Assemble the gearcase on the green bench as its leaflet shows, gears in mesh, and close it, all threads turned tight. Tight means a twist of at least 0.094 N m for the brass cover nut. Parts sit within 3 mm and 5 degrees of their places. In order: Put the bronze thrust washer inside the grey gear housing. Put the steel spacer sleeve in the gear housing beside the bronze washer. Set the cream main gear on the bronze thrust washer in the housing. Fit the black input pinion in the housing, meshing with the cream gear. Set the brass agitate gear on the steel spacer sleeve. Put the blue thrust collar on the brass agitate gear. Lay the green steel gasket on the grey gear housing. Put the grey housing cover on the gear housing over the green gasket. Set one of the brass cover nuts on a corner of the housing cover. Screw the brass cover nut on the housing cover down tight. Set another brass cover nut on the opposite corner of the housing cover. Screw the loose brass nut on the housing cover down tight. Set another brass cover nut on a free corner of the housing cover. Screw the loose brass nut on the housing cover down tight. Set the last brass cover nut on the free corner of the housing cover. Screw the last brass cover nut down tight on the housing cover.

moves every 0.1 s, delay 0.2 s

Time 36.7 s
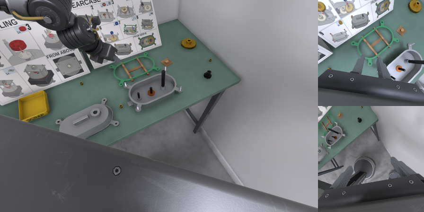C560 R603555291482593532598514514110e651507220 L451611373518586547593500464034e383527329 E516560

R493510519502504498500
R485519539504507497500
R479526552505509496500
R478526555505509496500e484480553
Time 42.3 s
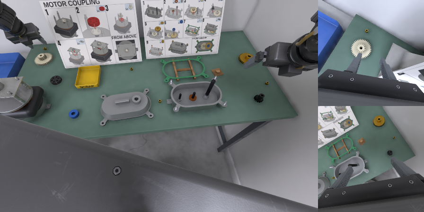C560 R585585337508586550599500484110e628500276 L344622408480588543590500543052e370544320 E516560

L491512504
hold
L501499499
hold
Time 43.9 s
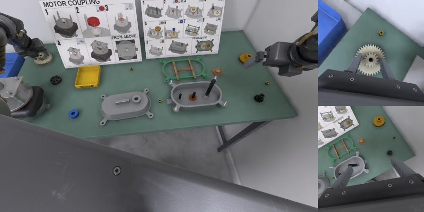C560 R585585337508586550599500484110e628500276 L335641411476588541586500550052e383561331 E516560

L500500500500500500460
L500500500500500500460
L500500500500500500460
L500500500500500500460
L500500499500500500490
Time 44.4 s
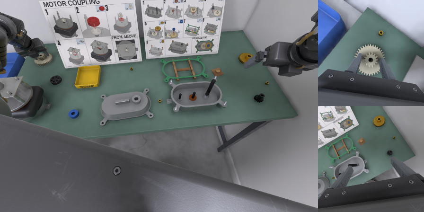C560 R585585337508586550599500484110e628500276 L335641412476588541586500550043e383561331 E516560

L500500499500500500490
L500500500500500500490
L500500500
hold
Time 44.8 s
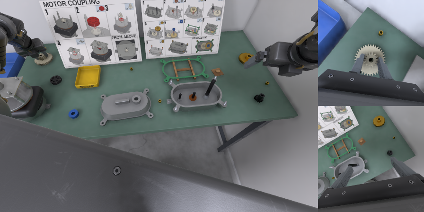C560 R585585337508586550599500484110e628500276 L335641411476588541586500550038e383561331 E516560

hold
hold
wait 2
L500487500
L501475498
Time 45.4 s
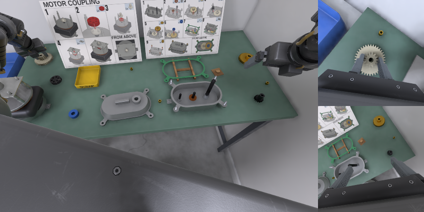C560 R585585337508586550599500484110e628500276 L335641411476588541586500550038e383561331 E516560

L507468489500502500500
L514468477500505500500
L523469469500507499500
L532471466500509499500
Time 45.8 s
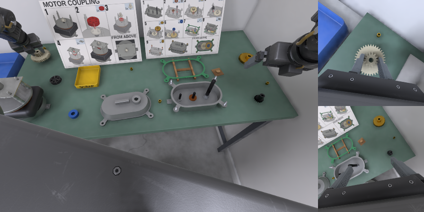C560 R585586337508586550599500484110e628500275 L336633409476588541587501549038e377554327 E516560

L540475466500510499500
L547477467500510500500
L550481470499509500500
L552484472499509500500
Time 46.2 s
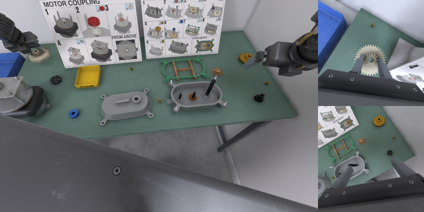C560 R585585337508586550599500484110e628500276 L349622397481587545592500539038e361545309 E516560

L554487474499509499500
L556488475500510499500
L556490477500510499500
L557492477499510500500
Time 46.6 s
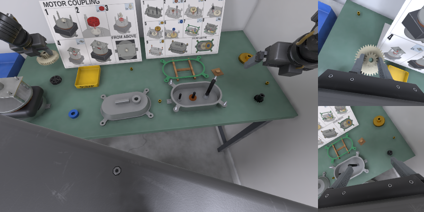C560 R585585337508586550599500484110e628500276 L370616386486588546596501527038e355544299 E516560

L559493479499509500500
L560495480499509500500e510490516
L559496481499509499500e513489521
L560497481499510499500e517486525
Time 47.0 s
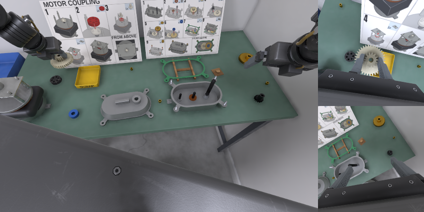C560 R585585337508586550599500484110e628500276 L392612378492587548599501515038e356543300 E516560

L560498482499510500500e521489530
L560498483499509500500e526488534
L561499483499509500500e531488537
L560500484500509500500e537484538
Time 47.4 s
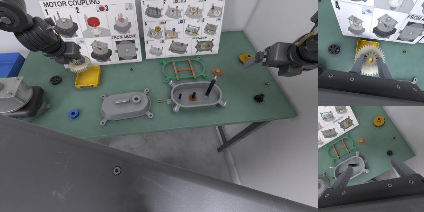C560 R585586337508586550599500484110e628501276 L415611371499588548600501502038e362539310 E516560

L560500485500510500500e542481538
L560500485499510500500e550477538
L560500485499509500500e554475536
L560501486500509500500e559480534
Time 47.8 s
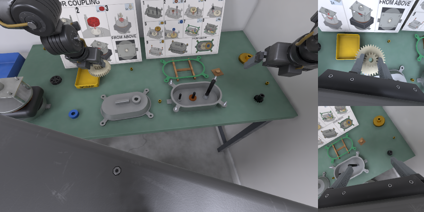C560 R585586337508586550599500484110e628500276 L438611365504588548599501489038e376533324 E516560

L560502486500509500500e559486530
L560502486500509499500e561491526
L559503486500509499500e561493521
L560503487500510500500
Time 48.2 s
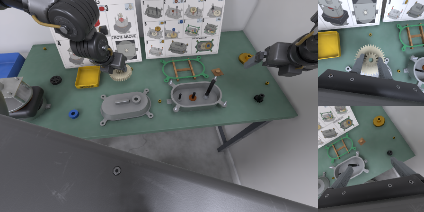C560 R585586337508586550599500484110e627500276 L462612360510588547597501477038e398525338 E516560

L560504488500510500500
L560504488500509500500
L560505488500509500500
L560505488500510500500
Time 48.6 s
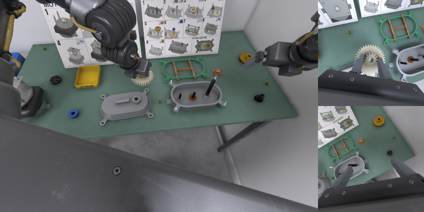C560 R585585337508586550599500484110e627500276 L488613355517588545593501464038e428524347 E516560

L560506488500510499500e552506500
L559507489500509499500
L559508489500509499500
L558510489500509500500
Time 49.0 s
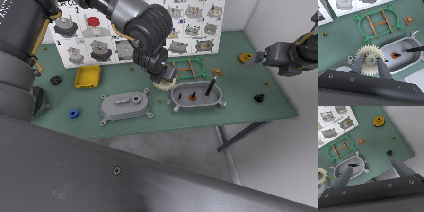C560 R585586337508586550599500484110e627500276 L509616351522588543589501453038e445526348 E516560

L557513490500509500500
L556518491500510500500
L544516493500508499500e530516493
L523509497
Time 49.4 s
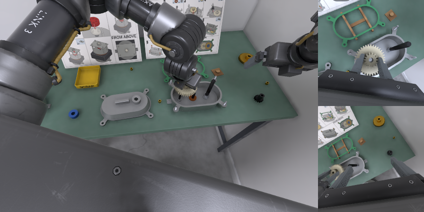C560 R585586337508586550599500484110e627500276 L531620348526588539582501443038e463531346 E516560

L506502500501501499500
hold
L498499500
L499500500
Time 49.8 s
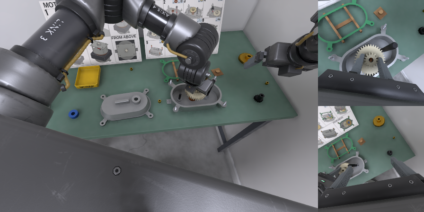C560 R585586337508586550599500484110e628500276 L540624347529588538579500439038e472535344 E516560

L499503500
L497507501
L497509501
L498511501
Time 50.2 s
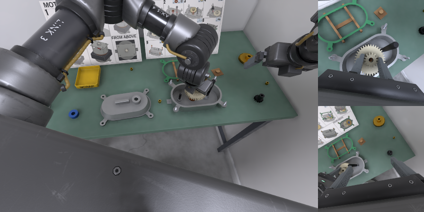C560 R585586337508586550599500484110e627500276 L540625347529588538579501439038e471536344 E516560

L499517500
L499524499
L499524500
L499518500
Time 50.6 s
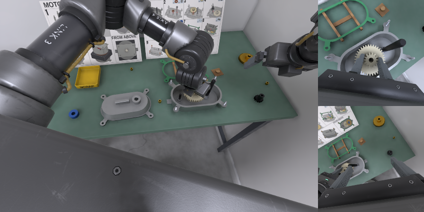C560 R585586337508586550599500484110e627500276 L539632347529588538579500439038e471542345 E516560

L499509500
hold
hold
L499500500500500500510
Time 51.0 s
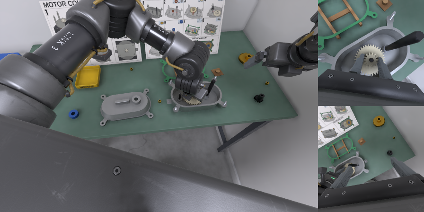C560 R585586337508586550599500484110e628500276 L540637347529588538579500439038e471546345 E516560

L499500500500500500509
hold
hold
hold
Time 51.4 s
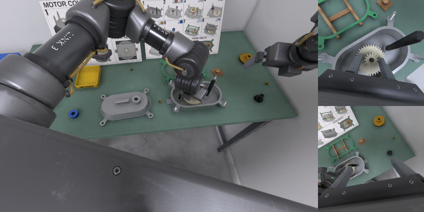C560 R585586337508586550599500484110e628500276 L539637347529588538579500439048e471546345 E516560

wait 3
R515515505500505500500 L500487500
R531530510500511500473 L498473500
R541541512499514500500 L488462502500503500500
R541541512499515500460 L475461504500505500500e467466507
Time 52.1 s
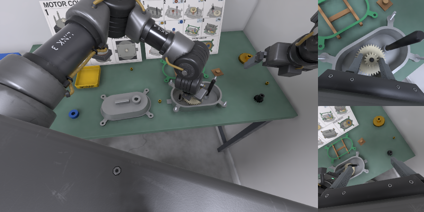C560 R588589338510586549598500480110e630505277 L540634347529588538579500439047e471542345 E516560

R539541511499515500466 L460464509500507500500e451468509
R537541512500515500460 L451470512500507500500
R535542511500514500500 L448477515500507500500
R535544511500514500500e509539506 L448480517500507500500
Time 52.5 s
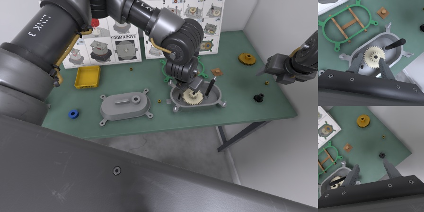C560 R602603343518587545593500463062e632514280 L530621348531587537576501435047e459532347 E516560

R533547509500515501500 L447482518500508499500
R527546507500514501500 L447484518500508499500
R515531504500509500500 L445486519500508499500e424500487
L445490519500507500500e429503483
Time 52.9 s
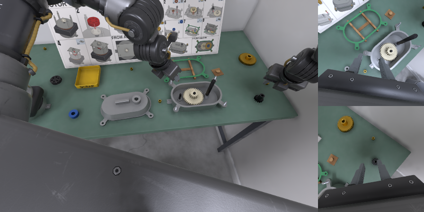C560 R616620347526588540584500446036e636528282 L511612354535587534569501427047e432528348 E516560

R500500500 L447499518500507500500e433510480
R500500499 L453507515500507499500e442515479
L470508510500505500500e464513486
L488504505e485506494
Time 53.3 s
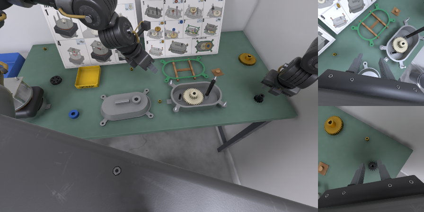C560 R620628348529588538579500439036e636534284 L490609361539587530561500421047e404529342 E516560

Le499501500
L501500500
hold
R498505499
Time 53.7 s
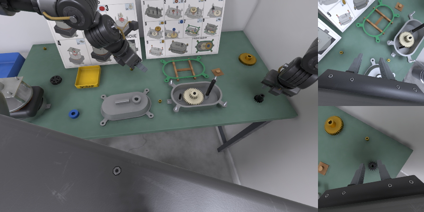C560 R620628348529588538579500439036e636534284 L482611364541587529557500418047e395533338 E516560

R497515499
R498522499500501500500
R499522500
R500519500 L501500500
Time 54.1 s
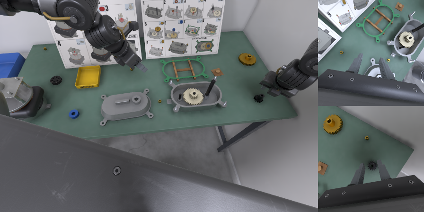C560 R619631348529588538579500439036e635536285 L482611364541587529557500418047e395533338 E516560

R499516500
R499513499e502515499
R499508500e503514498
R500504500e503510497
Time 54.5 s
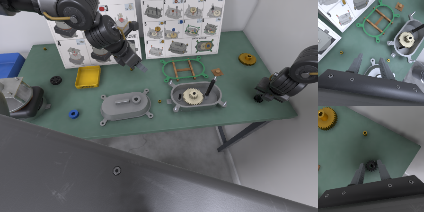C560 R619639348530588538579500439036e634543287 L482611364541587529557500418047e395533338 E516560

hold
hold
R500500499
R500500499500500500464
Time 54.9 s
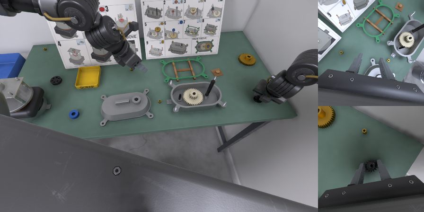C560 R619642348529588538579500439036e635546286 L482611364541587529557500418047e395533338 E516560

hold
hold
R500500500
hold
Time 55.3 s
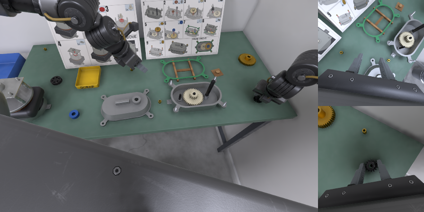C560 R619642348530588538579500439033e635546286 L482611364541587529557500418047e395533338 E516560

hold
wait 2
R500487500
R498473500501499500500
R486460500501496500500
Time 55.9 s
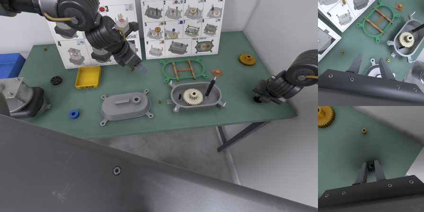C560 R619642348530588538579500439021e635546286 L482611364541587529557500418047e395533338 E516560

R472458499500493500500
R458458500500490500500e486470510
R451462501499489500500e481471514
R447466500499488500500e476472517
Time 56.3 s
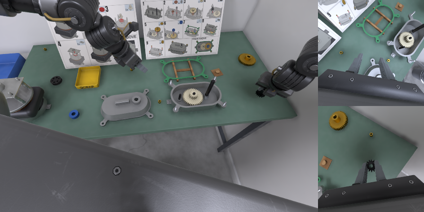C560 R612627348527587541583501444021e635538285 L482611364540587529557500418047e395533339 E516560

R446467500499488500500
R445470499500489500500
R443472499500489500500e467475519
R441475499500489500500e459467519
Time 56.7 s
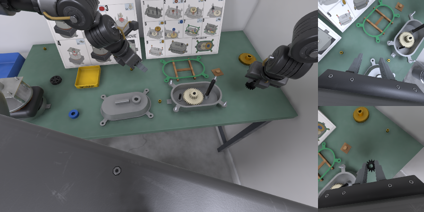C560 R592613347520588544591500458021e627526290 L482611364541587529557500418047e395533338 E516560

R441477499500488500500e456468517
R441480499500488500500e457476516
R440484498500488500500e459484516
R440489498500489500500e458488516
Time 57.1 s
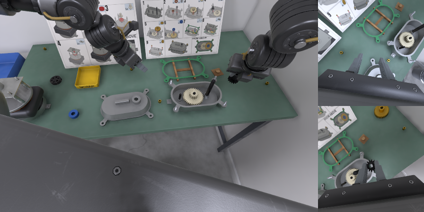C560 R570604346514588546596500472021e613515297 L482611364541587529557500418047e395533338 E516560

R439494498500489500500e455493516
R439502499500489500500e455501517
R441512499500488500500e457508517
R447526499500488500500
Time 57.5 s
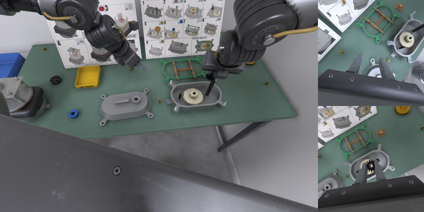C560 R546600346507588548599500487021e595510304 L482610364540587529557500418047e395532338 E516560

R458539498500489500500
R471551499500489501500
R483553499500489501500e497553515
R494537499e505537508
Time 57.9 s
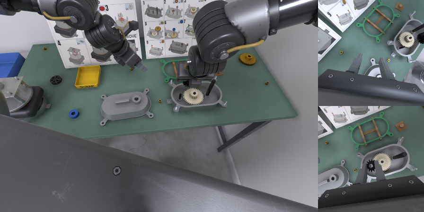C560 R527611345500588548600499502021e580516311 L482611364541587529557500418047e395533338 E516560

R499516499501497500500
R501502500501499500500
hold
hold
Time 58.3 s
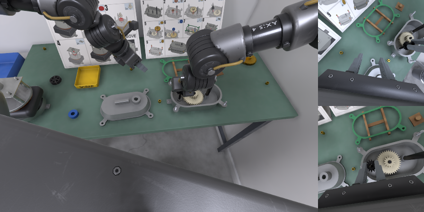C560 R523623345495588548599500510021e578530314 L482610364540587529557500418047e394532338 E516560

hold
hold
hold
hold
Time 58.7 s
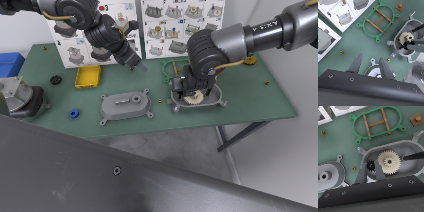C560 R524623345495588548599500511021e579530314 L482610364541587529557500418047e395532338 E516560

R501499500
hold
R501500500
hold
hold
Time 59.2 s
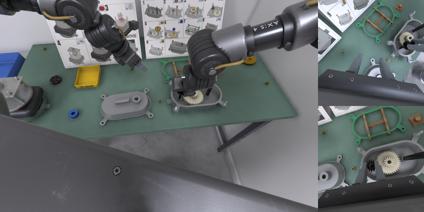C560 R524623345495588548599500510021e579530314 L482610364541587529557500418047e395532338 E516560

R499503498
R498506498500499500500
R498509498
R500509499
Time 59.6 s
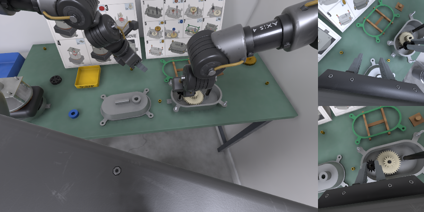C560 R524624345495588548599500511021e579531314 L482610364541587529557500418047e395532338 E516560

R500515499
R500520500
R500519500
R500514500
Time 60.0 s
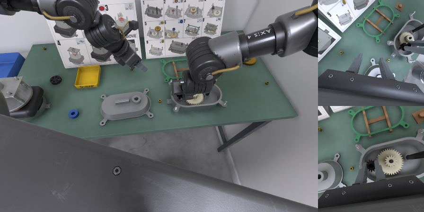C560 R523629344495588548599500511021e579534315 L482610364541587529557500418047e395532338 E516560

R501510500
R500508499
R500505499
hold
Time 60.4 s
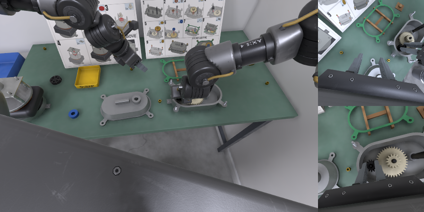C560 R523635344495588548599500511021e578540316 L482610364541587529557500418047e395532338 E516560

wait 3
R500500500500500500510
R500500500500500500508
hold
hold
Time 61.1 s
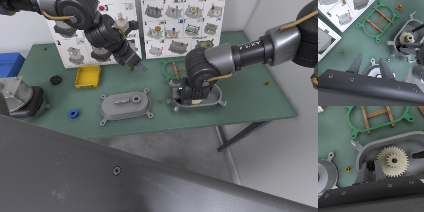C560 R523636344495587548599500511021e578541316 L482610364541587529557500418047e395532338 E516560

hold
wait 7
R500491495
R500482490
R501470487
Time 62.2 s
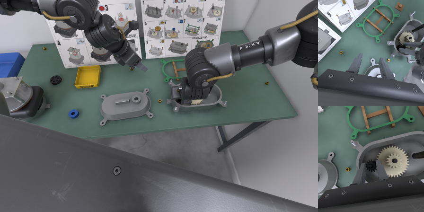C560 R523636344495587548599500511029e578541316 L482610364541587529557500418047e395532338 E516560

R501463489
R500459502e503465494
R499462513499500500500e503468493
R499476514
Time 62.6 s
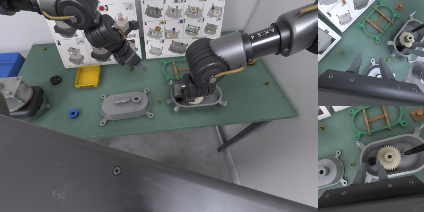C560 R524624340495587548599500511029e579533315 L482610364541587529557500418047e395532338 E516560

hold
hold
R500500500
hold
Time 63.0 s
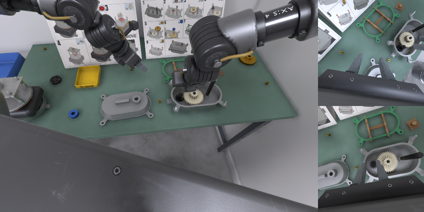C560 R523616344495588548599500511029e580524313 L482610364541587529557500418047e395533338 E516560

B500500504
B500500516
B500500533
R498499500 L498500500 B500500549
R497499500 L496500500 B500500562
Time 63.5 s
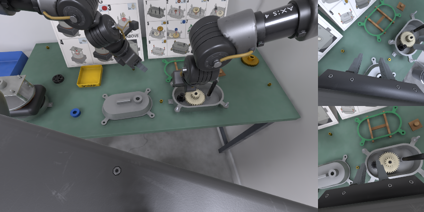C560 R523616344494588548599500511029e579524313 L481610364540587529557500418047e394532338 E516560

R497499500 B500500568
B500500571
B500500568
L501499499 B500500560
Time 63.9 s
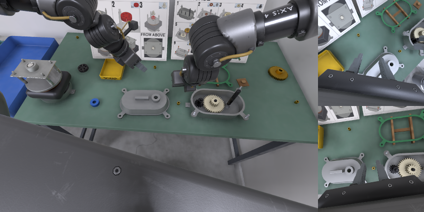C560 R523616344495588548599500511029e582524311 L481611364541587529557500418047e398533340 E516560

B500500547
B500500532
L502500500 B500500515
R503500499 L504500500
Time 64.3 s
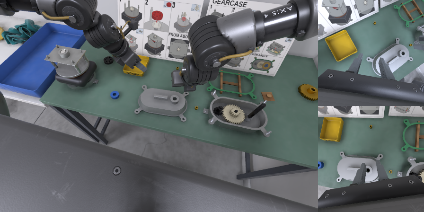C560 R523616344495588548599500511029e581524312 L481610364541587529557500418047e396533339 E516560

L504500500500500500500
hold
hold
hold
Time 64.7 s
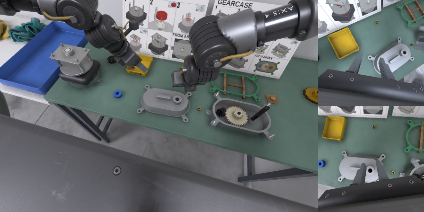C560 R523616344495588548599500511029e579524313 L482610364541587529557500418047e394533338 E516560

hold
hold
hold
E494498
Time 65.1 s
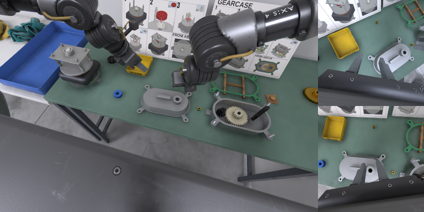C560 R523616344495588548599500511029e580524313 L482610364541587529557500418047e395533338 E516560

E472491
E440480
E405469
E379461
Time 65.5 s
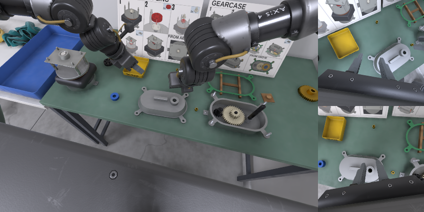C559 R517616345492588547599500517029e575524317 L475611362539587531562500421047e389533332 E513559

E366457
E370458
E391464
E425475
